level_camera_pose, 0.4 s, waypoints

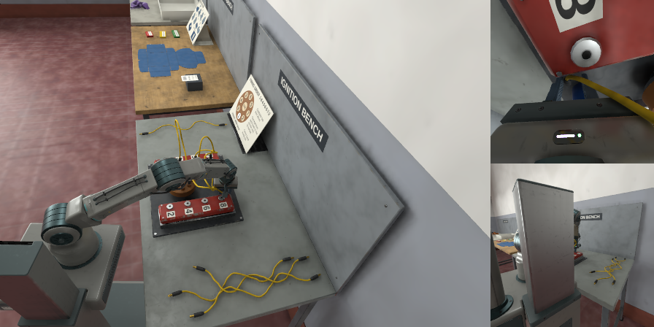R -2 1166 959, -2 97 23, -100 0 -8, 36. Base. Camera 1210, 6 71 71, 100 -9 0
R499791490498597523400500492036 B500500500

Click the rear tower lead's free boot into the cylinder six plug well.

R501792491498597523400500492036
